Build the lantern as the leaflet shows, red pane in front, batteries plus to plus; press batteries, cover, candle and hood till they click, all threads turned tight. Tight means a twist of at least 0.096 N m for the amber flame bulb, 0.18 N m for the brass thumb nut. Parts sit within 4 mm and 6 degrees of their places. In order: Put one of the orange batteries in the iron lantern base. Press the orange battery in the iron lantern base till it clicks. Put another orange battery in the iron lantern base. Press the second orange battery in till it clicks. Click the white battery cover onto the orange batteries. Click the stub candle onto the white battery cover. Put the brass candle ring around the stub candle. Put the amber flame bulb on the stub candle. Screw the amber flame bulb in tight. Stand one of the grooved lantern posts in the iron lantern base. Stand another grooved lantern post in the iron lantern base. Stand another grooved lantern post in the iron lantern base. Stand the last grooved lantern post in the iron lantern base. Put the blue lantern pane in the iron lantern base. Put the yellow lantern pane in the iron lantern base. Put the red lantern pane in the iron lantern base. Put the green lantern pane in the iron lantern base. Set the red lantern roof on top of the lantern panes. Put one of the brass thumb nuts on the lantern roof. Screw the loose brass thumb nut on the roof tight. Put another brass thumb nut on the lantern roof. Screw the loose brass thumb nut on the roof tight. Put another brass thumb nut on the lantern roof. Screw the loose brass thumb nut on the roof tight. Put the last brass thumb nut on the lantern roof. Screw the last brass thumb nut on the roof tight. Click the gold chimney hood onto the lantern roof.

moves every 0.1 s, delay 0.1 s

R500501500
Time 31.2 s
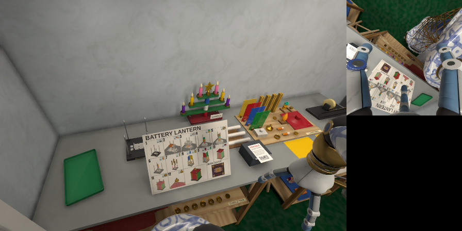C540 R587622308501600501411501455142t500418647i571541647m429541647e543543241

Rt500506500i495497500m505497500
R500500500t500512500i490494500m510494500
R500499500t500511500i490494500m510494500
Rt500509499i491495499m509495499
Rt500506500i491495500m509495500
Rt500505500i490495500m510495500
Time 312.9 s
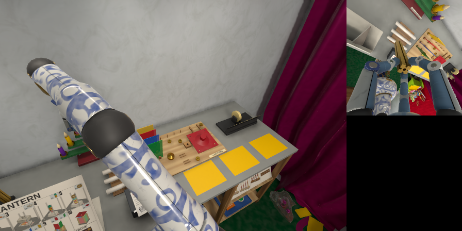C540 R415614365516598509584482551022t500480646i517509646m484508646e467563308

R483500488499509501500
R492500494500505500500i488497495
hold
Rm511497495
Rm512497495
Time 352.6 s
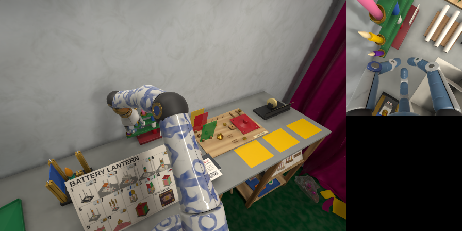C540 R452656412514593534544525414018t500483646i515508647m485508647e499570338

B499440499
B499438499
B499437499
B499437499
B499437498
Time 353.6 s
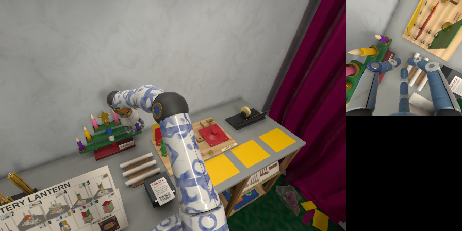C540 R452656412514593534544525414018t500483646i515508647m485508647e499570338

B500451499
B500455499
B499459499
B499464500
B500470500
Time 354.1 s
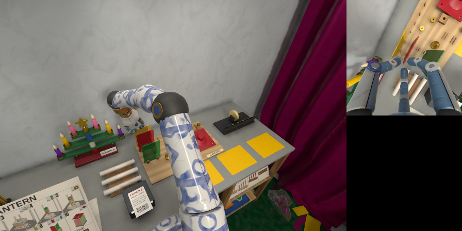C540 R452656412514593534544525414018t500483646i515508647m485508647e499570338

B500476499
B500481499
B500487500
B500494500
hold
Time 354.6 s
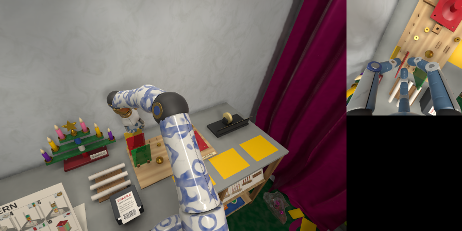C540 R452656412514593534544525414018t500483646i515508647m485508647e498570338

hold
hold
R499502501
R493504505
R486507510
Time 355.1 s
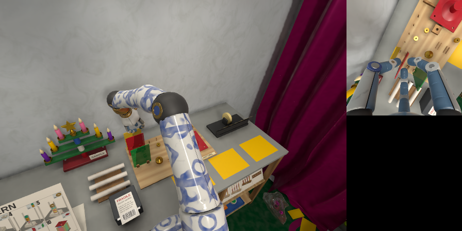C540 R451656412514593534544525414018t500483646i515508647m485508647e498571339

R479512515500499500500
R475514518
R482514513
R492513506
R498508501
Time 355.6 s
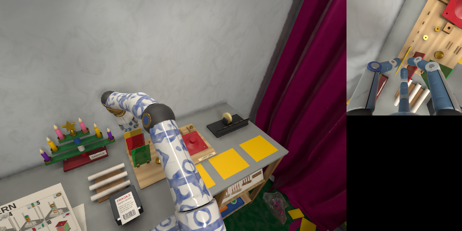C540 R442662419514593533545524414018t500483646i515508647m485508647e490583343

hold
hold
R500501500
hold
hold
hold
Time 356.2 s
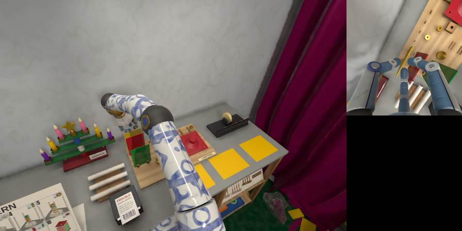C540 R441664420514593534545525414018t500483646i515508647m485508647e489585343

R500510500500500501500
R501519500
R501522500
R500520500
R500514500
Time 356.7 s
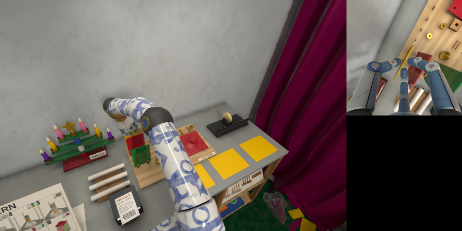C540 R441670420513593534545525414018t500483646i515508647m485508647e489587344

R501508500
R501504500
R500502500
hold
Rt500502500i497499500m503499500
Rt500504500i495498500m504498500
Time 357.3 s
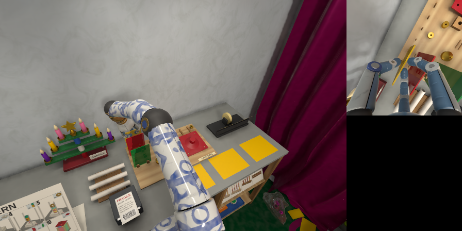C540 R441673420513593534545525414017t500483646i515508647m485508647e488589345

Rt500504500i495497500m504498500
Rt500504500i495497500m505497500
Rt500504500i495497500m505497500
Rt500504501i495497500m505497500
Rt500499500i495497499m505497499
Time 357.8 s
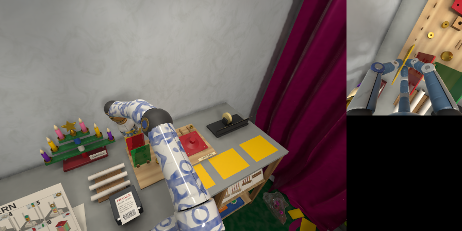C540 R441673420513593534545525414005t500488647i508505648m491506647e488589345

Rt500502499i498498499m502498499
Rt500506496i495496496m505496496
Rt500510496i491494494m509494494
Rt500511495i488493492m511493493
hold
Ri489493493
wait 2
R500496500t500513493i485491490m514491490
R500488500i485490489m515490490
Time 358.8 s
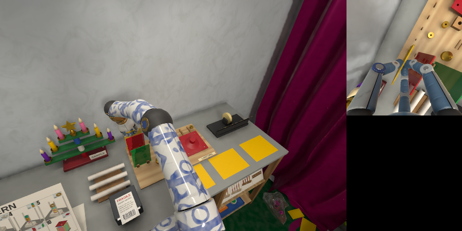C540 R441673420513593534545525414001t500489647i506504646m494505646e488589345

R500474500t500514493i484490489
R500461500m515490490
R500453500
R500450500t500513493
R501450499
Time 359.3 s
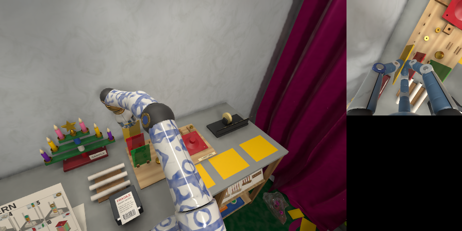C540 R441655420513593534545525414000t500490647i505504646m495504646e490582342

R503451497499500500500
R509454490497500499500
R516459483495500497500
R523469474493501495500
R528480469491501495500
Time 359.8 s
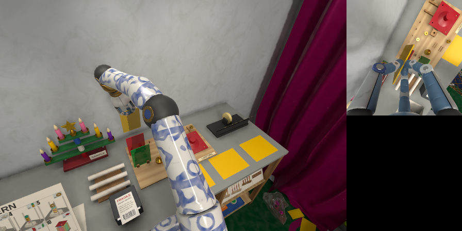C540 R446630414515594530546520413000t500490647i505503646m495504646e492572337

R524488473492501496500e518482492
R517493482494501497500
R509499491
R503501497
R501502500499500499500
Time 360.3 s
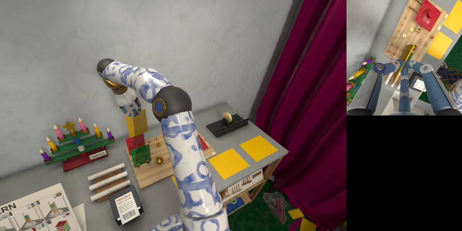C540 R455625404520596521546510411000t500490647i505503646m495504646e500563333

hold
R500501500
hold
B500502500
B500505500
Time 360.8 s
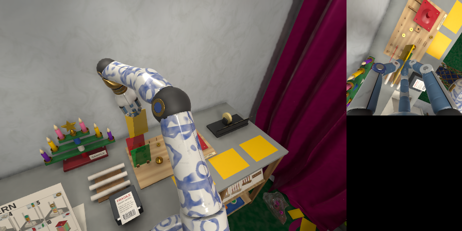C540 R455625404521596520546509412000t500490647i505503646m495504646e499563333

B500508500
B500512500
B500516500
B500520500
B500523501
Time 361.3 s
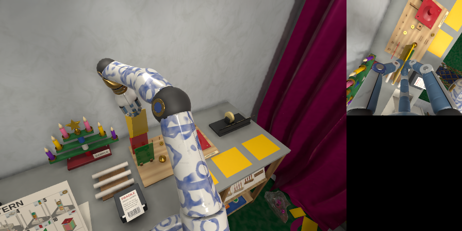C540 R455625404521596520546509411000t500490647i505503646m495504646e500563334

B500527501
B500530500
B500533500
B501536501
B501539500
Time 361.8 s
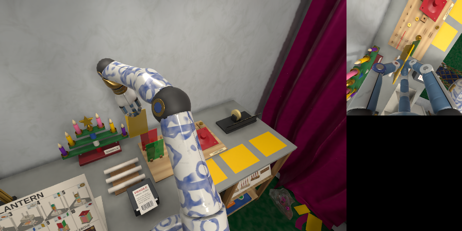C540 R455625404521596520546509411000t500490647i505503646m495504646e501563334

B500542500
B500545501
B500547501
B500549500
B500551500
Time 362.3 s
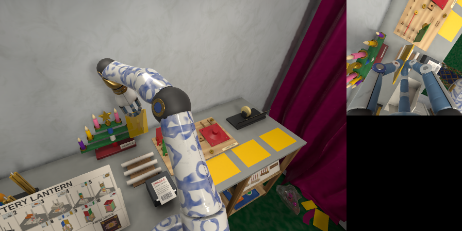C540 R455625404521596520546509411000t500490647i505503646m495504646e502563334

B500553501
B500555501
B501556501
B501557501
B500558501
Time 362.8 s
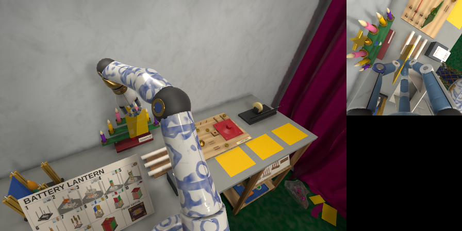C540 R455625404521596520546509411000t500490647i505503646m495504646e502563335

B500558500
B500559500
B500560501
B501559501
B501559501
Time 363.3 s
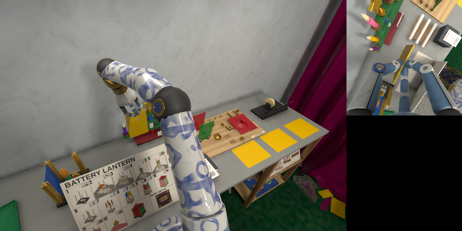C540 R455625404521596520546509411000t500490647i505503646m495504646e503563335

B500558501
B500558501
B500557501
B500556500
B500554500
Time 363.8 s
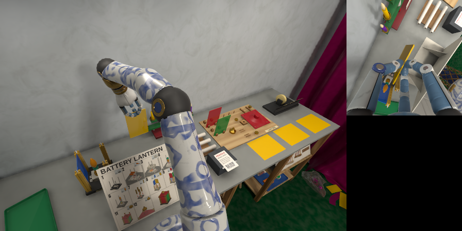C540 R455625404521596520546509411000t500490647i505503646m495504646e502563334

B501552501
B501551501
B500549500
B500547500
B500544501
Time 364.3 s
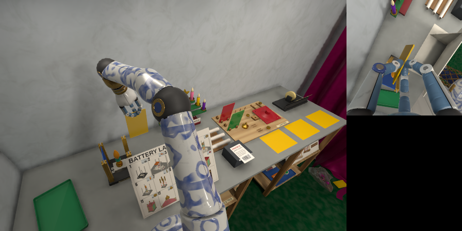C540 R455625404521596520546509411000t500490647i505503646m495504646e502563334

B500542501
B500539500
B500536500
B500532501
B501529501
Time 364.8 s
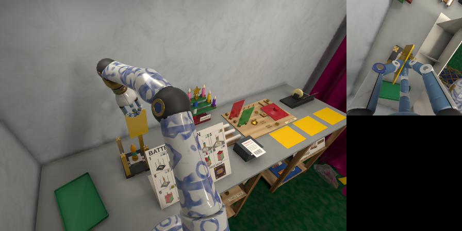C540 R455625404521596520546509411000t500490647i505503646m495504646e501563334

B501526500
B500523500
B500520500
B500516500
B500511500
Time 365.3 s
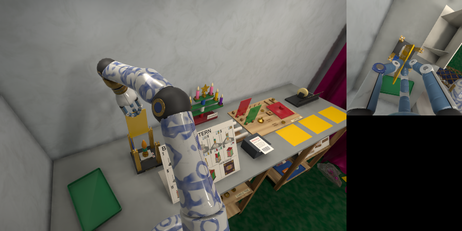C540 R457625404522596520546508411000t500490647i505503646m495504646e505563334

B500507500
hold
hold
hold
R504500499
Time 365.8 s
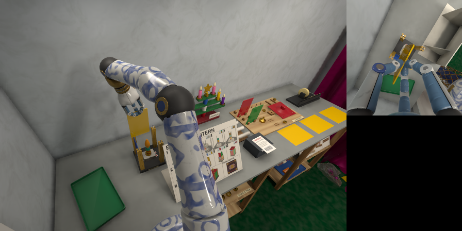C540 R459625404521596520546509411000t500490647i505503646m495504646e506561332

hold
hold
hold
R503492502
R502487507500501500500
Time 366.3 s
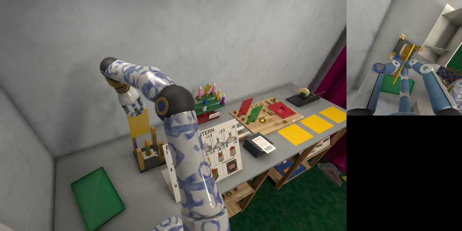C540 R459624404521596520546509411000t500490647i505503646m495504646e506561332

R503494519499503500500
R504505529498504499500
R504513524498503499500
R503515510
R503509501
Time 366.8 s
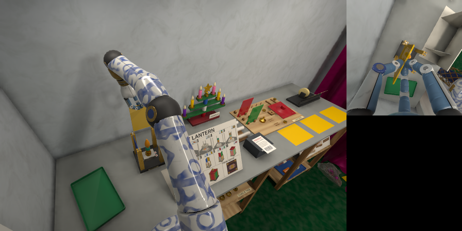C540 R460624414523596516541505409000t500490647i505503646m495504646e499573339

R503503499
hold
hold
hold
hold
